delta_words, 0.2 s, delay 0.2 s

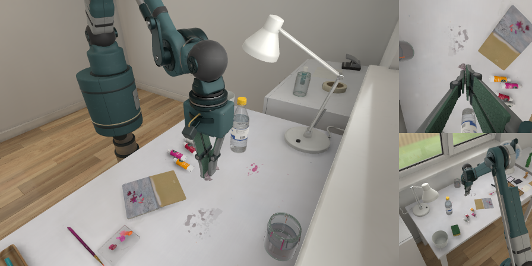R 12 438 470, 0 100 0, -83 0 56, 2. Camera 542, -2 56 83, 100 4 0

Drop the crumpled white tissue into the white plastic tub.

R left 1 up 3 away 3 tipaway 0 close 2
